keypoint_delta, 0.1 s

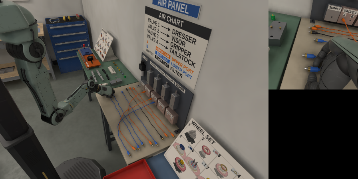R -227 891 1098, -6 92 39, 99 0 15, 8, tips 23 37 129, 24 77 131, 8 52 89, -13 48 80. Base. Camera 889, 0 60 80, 100 -1 0

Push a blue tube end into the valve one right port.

R500500500505501500496501499t500500500i500498500m500501499r500500499 B500500500
